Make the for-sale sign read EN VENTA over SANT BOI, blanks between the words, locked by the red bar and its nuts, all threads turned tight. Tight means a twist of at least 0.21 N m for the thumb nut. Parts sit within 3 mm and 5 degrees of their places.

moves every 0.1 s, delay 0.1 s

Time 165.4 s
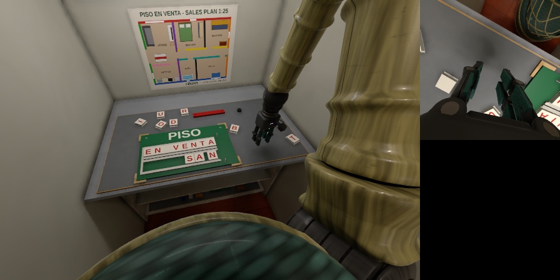C548 R553643377501600501406501465040e546471335 E475548

R443500484499507501500
R444502484500506501500
R451503486500505501500
R460504489500504501500
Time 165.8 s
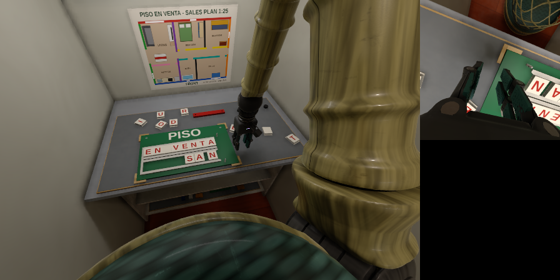C548 R529644370501600500403501474040e527471332 E475548

R472504493500503501500
R484503496500502501500
R493502499
hold
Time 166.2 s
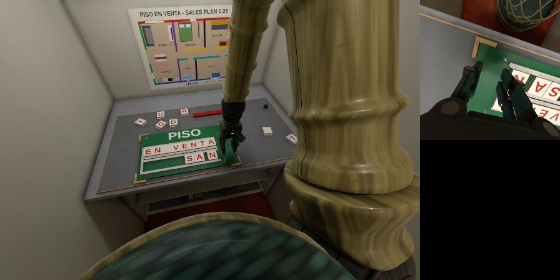C548 R519646367501600500402501478040e521472331 E475548

hold
hold
hold
R502497501
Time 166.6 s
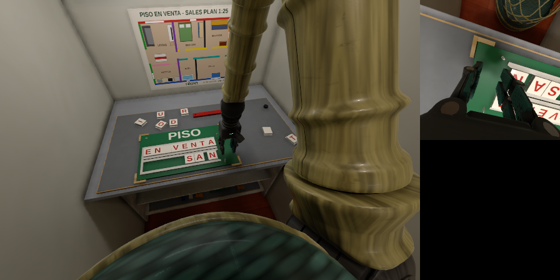C548 R518646367500600500402500478040e522472331 E475548

R507495502500499500500
R517494505500498500500
R529494508500497500517
R542496512500496500500
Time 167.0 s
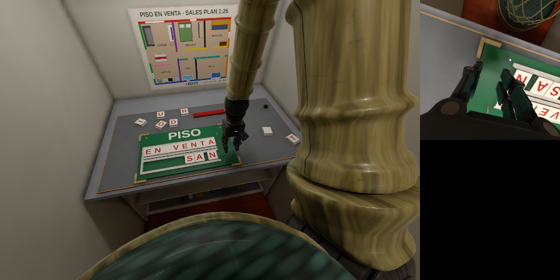C548 R525643369500600500403500475042e528471331 E475548

R551499514500494500500
R555500515500494500500
R556500516500494499500
R556499517500494499500
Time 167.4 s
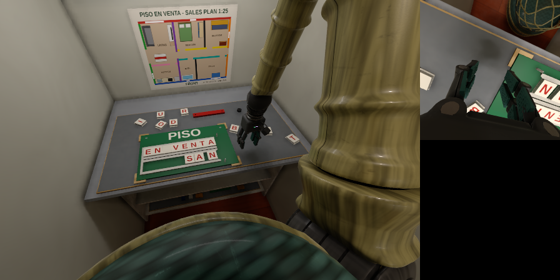C548 R548643376499600500406499467057e547471335 E475548

R557499516500493499500
R558500516500493499500
R557500516500494499500
R556502517501494499500
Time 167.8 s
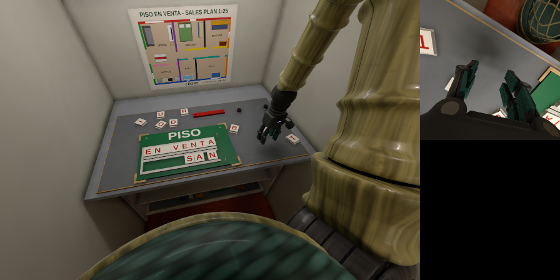C548 R573643383499600500409499458057e567474336 E475548

R556505517501494499500
R556509517500494500500
R554513516500494500500
R545515514500495499500
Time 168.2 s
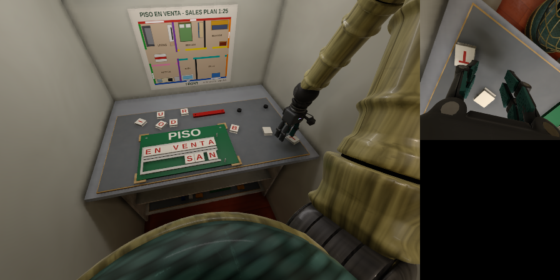C548 R597647391499600500413499450057e587481337 E475548

R534515510500496499500
R520511506501497499500
R509507502
R502502501
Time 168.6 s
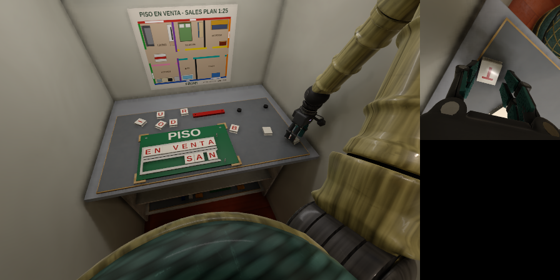C548 R607652393499600500416499446057e595487339 E475548

hold
hold
R500500499
hold
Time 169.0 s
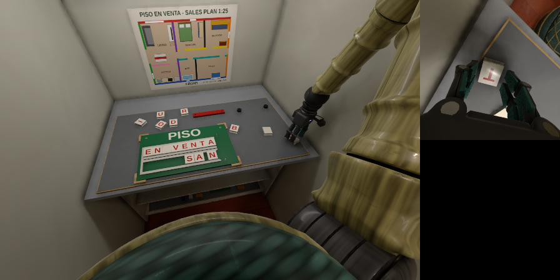C548 R607653394500600500416500446057e595487339 E475548

hold
R499503499
R500507499
R500508499500499500500
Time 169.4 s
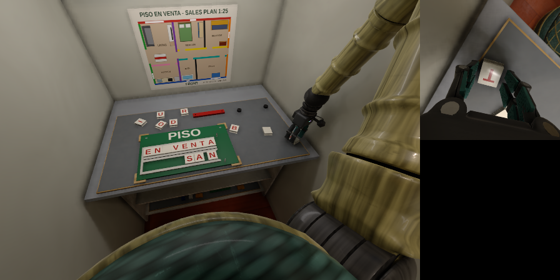C548 R607654393500600500416500446057e596488340 E475548

R500506499500499500483
hold
hold
hold
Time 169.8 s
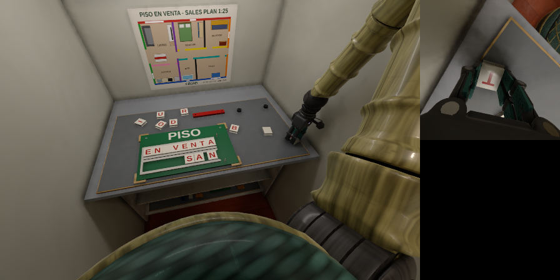C548 R607656393500600500416500446043e596489341 E475548

R500498500
R500494500
R499488499
R496480498
R492475497500501500500
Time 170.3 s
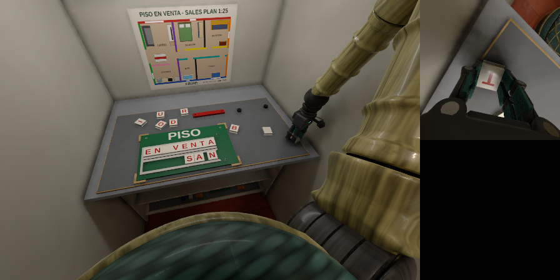C548 R607653393500600500416500446043e595486338 E475548

R482476495500502499500
R470481492500503499500
R457488488499505500500
R449495485499506500500
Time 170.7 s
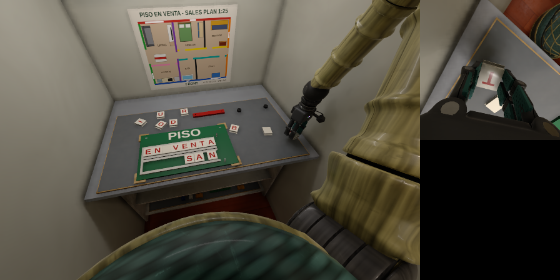C548 R598644391501600501414501449043e584478334 E475548

R445499484500506500500
R443499484500507501500
R443499483500507501500
R443500484500506501500
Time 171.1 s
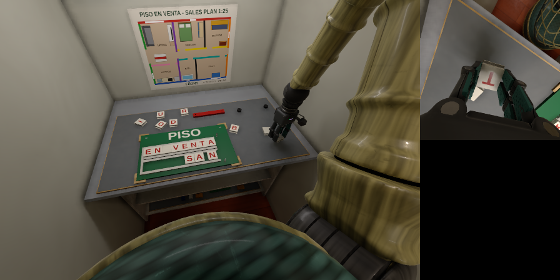C548 R574643384501600500409501458043e565473335 E475548

R443500484500506501500
R442500483500507501500
R442499484500507501500
R443500484500506501500
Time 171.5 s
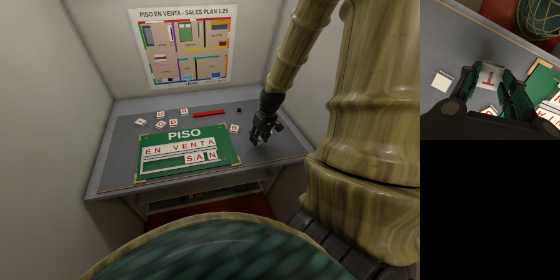C548 R549643376501600501406501467043e545471334 E475548

R444501484499506501500
R446503486500506501500
R454504488500505501500
R465504490500504501500
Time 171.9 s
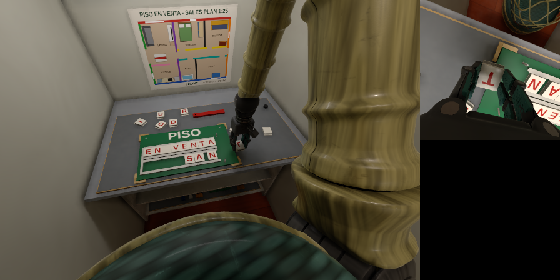C548 R526644370501600500403501475043e526471332 E475548

R479503494
R489503498500501501500
hold
hold
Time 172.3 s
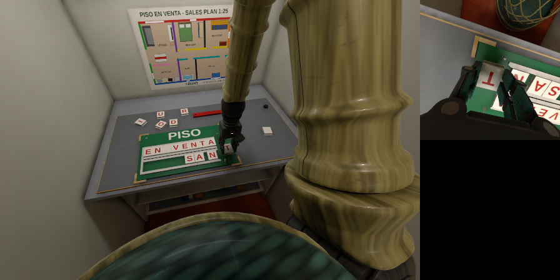C548 R518646367500600500402500478043e522472332 E475548

hold
hold
R500507500
R500514501500500499500
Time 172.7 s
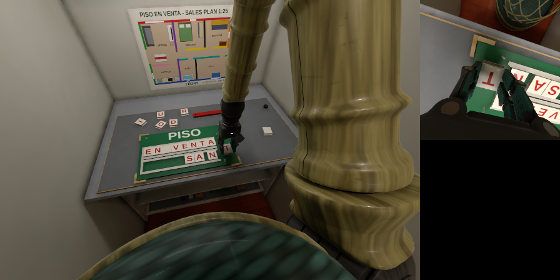C548 R518646368500600500402500478043e523473333 E475548

R499516501
R498514500
R498511498
R498508498
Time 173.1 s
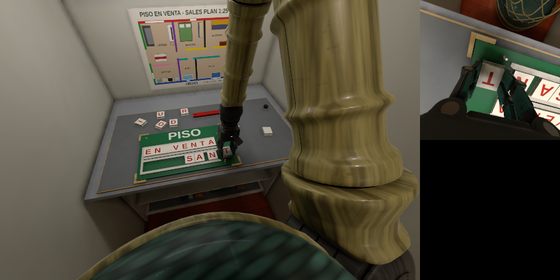C548 R518653368501600500402501478043e520478338 E475548

R495505499
R491502498
R487501497
R484501496
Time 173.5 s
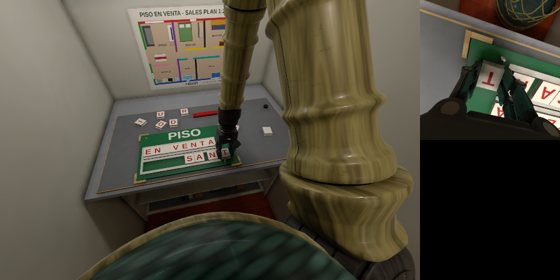C548 R515654367500600500402500478044e517479338 E475548

R480500495
R477500495
R477500495
R479500495
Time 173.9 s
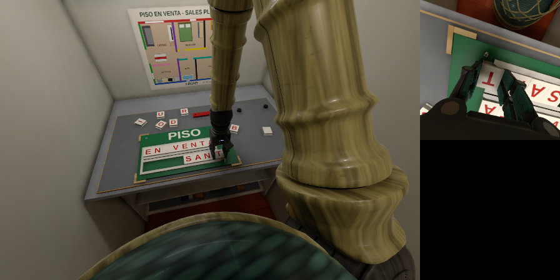C548 R506654365501600500402501478043e510479335 E475548

R485499497500500501500
R491499498500500501510
R496499499500500501507
hold
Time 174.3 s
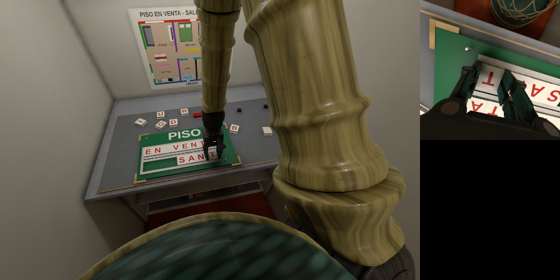C548 R501654364500600500402500478048e507479334 E475548

hold
hold
hold
hold
R500495500
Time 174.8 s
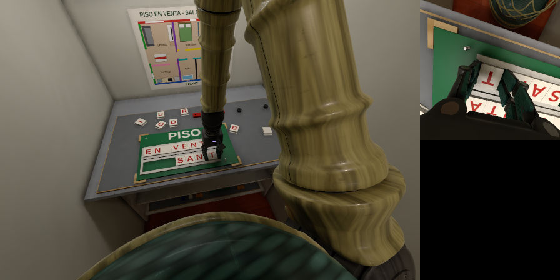C548 R501654364500600500402500478051e508479334 E475548

R500489500
R502483501
R507480503500501500506e502487483
R517483509e510489490
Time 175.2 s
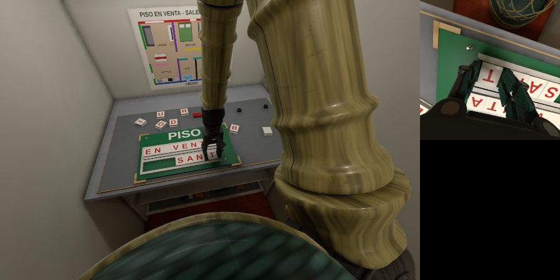C548 R501648364500600500402500478051e509474329 E475548

R528488517500502500500e521493500
R541494524500503500500e531498511
R551498529500503500500e536502516
R555499531500503499500e538504518
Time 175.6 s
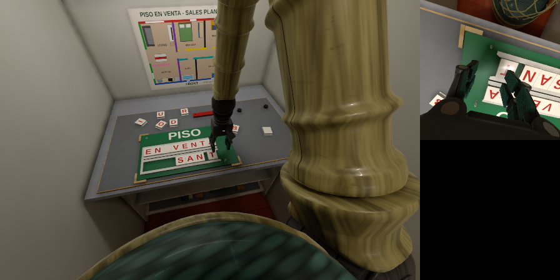C548 R515644372499600500402499482057e522473332 E475548

R556500532500504499500e538506517
R557500532500504499500e537507516
R557500532500504499500e536508515
R557501533501504499500e535510516
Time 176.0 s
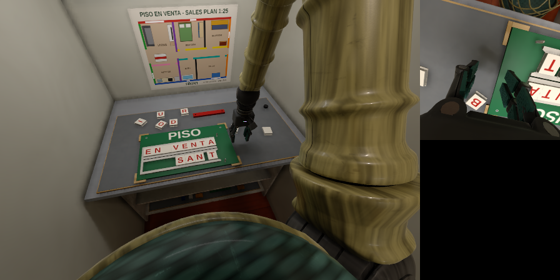C548 R540644386500600500401500487057e540475339 E475548

R557504533501504500500e534513517
R556508532500504500500e534517518
R553512531500504499500e532520519
R545514526e527520518
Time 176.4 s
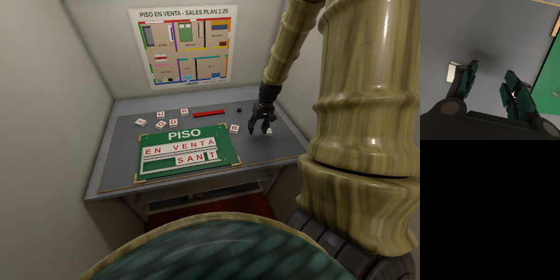C548 R564647400499600499400499493057e555482347 E475548

R535514520501502499500
R520511512
R509507505501501499500
R502503502
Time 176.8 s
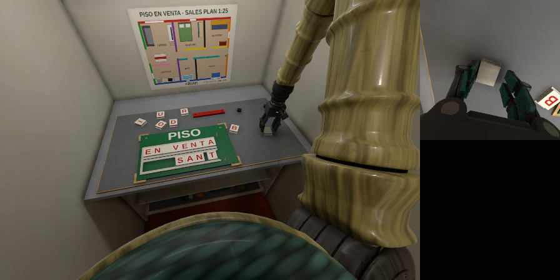C548 R577652408500600500400500495057e562488352 E475548

hold
hold
R500500499
hold
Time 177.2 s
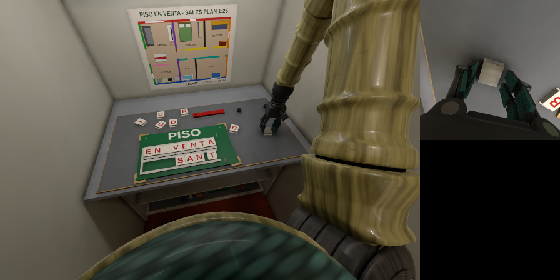C548 R578653408500600500400500496057e562488352 E475548

hold
R499503499
R499507499
R499508499
R499506500500501500483
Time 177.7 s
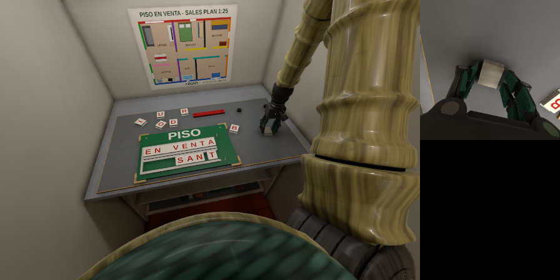C548 R578655408500600500400500496057e562490353 E475548

hold
R499500500500500500500
hold
R500498499
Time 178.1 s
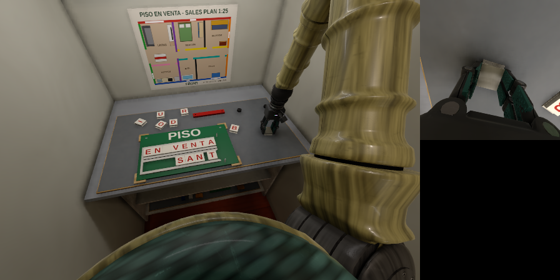C548 R577656408500600500400500497043e562490354 E475548

R500494499
R499488499
R497480498
R494475495500499500500
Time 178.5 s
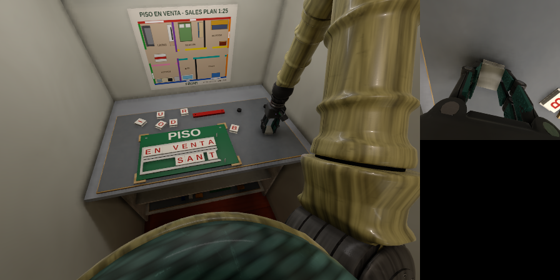C548 R577651408500600500400500497043e561487351 E475548

R484476489
R473480482500498500500
R461488474499496500500
R453495468499496500500
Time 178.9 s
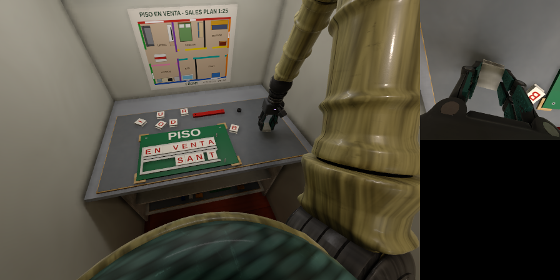C548 R566643400500600500400500493043e554479343 E475548

R449499465500496500500
R449500465500495500500
R448500465499495500500
R448500465499495501500
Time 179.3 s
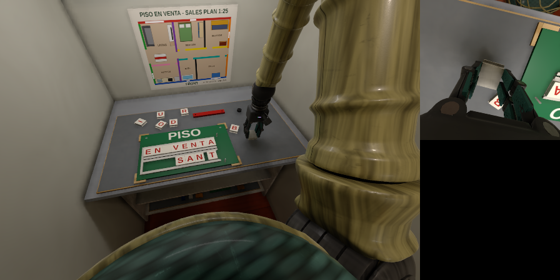C548 R544643385501600500401501486044e539474338 E475548

R449501465500496501500
R451502467500496501500
R459504472500496501500
R468505479499497501500
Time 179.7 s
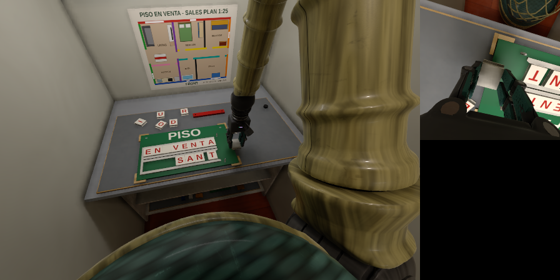C548 R524644371501600501402501480044e526472332 E475548

R480505488
R490503494499499500500
R497501498500499500500
R499500499
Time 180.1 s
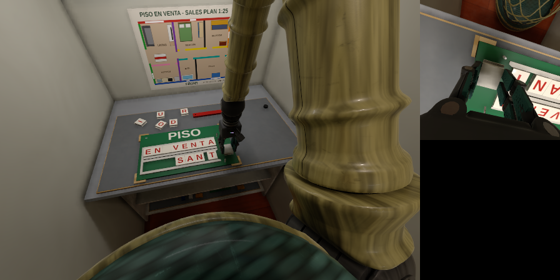C548 R518646368501600500402500478044e522472331 E475548

hold
hold
hold
hold
R499505500
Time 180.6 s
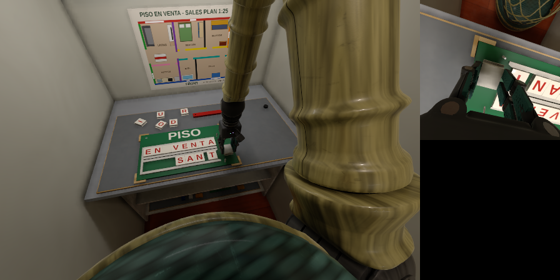C548 R518646368500600500402500478044e522472331 E475548

R498512500
R498515500
R498514500
R498511499
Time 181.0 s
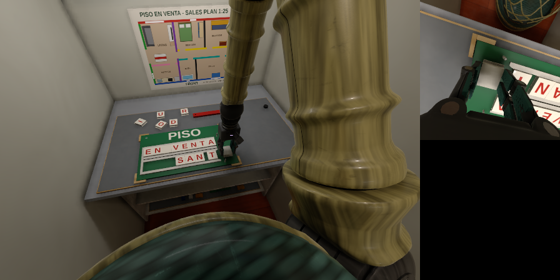C548 R518650367500600500402500478044e521476336 E475548

R497508499
R495504499
R492501498
R487501496
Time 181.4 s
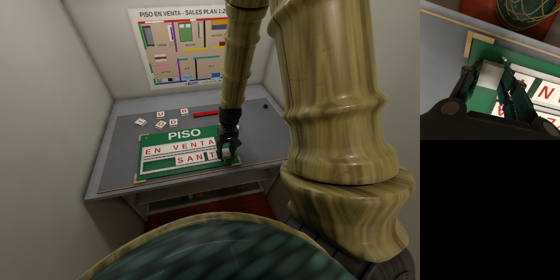C548 R516653367500600500402500478044e519478338 E475548

R483501496
R480501496
R478501495
R477500494
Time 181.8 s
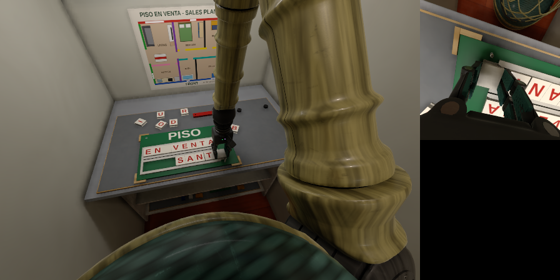C548 R509653366500600500402500478044e512478336 E475548

R479500495
R484500497
R491500498500500500510
R496500499500500500507
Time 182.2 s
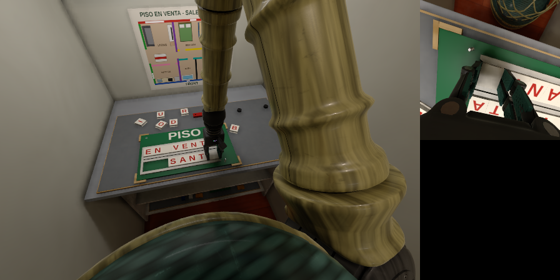C548 R501653364500600500402500478044e507478333 E475548

hold
hold
hold
hold
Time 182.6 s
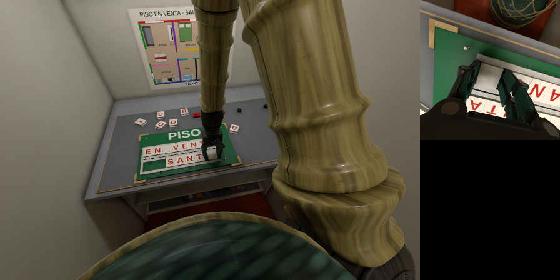C548 R500653364501600500402501478051e507478333 E475548

hold
R500494500
R500489500
R501483502500501501500
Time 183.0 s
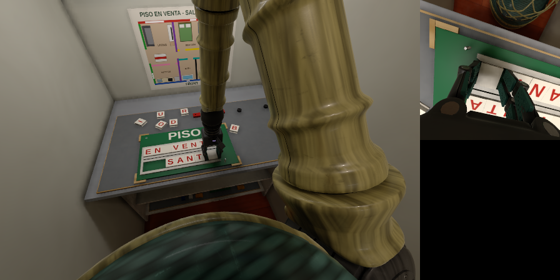C548 R501652364500600500402500478051e507477331 E475548

R504481506500502501506
R511484516500505500500
R517489526500508500500
R524495537500512500500e509504510
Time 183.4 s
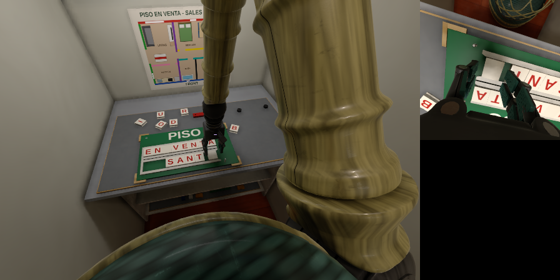C548 R504645369500600500401500483057e512473329 E475548

R530499546500515500500
R533502550500516500500
R534504552500516499500
R534508551500516499500
